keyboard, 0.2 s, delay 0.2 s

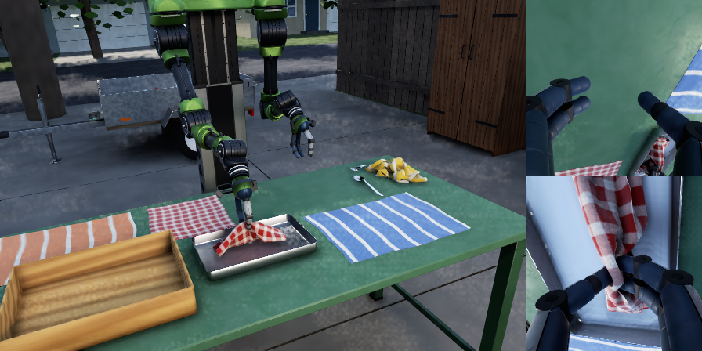R -77 606 1060, 9 97 -22, -29 24 93, 0, tips 0 -6 143, 12 8 145, -12 8 144. L 140 540 1500, 13 94 -32, 53 -34 -78, 49, tips 0 34 145, 12 -33 147, -12 -33 147. Base. Camera 673, -2 39 92, 100 5 0

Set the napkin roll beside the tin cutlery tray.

R> a1 f6 w3
